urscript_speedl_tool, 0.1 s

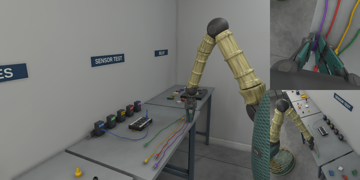R 406 567 1355, -1 100 1, -85 -1 52, 13. Base. Camera 590, -1 23 97, 100 4 0

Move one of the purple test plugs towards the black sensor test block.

speedl(in_tool([0.038, 0.005, -0.163, 0.00, 0.00, 0.00]), a=5)
rq_move(254)
set_base([0.000, 0.000, 0.00])
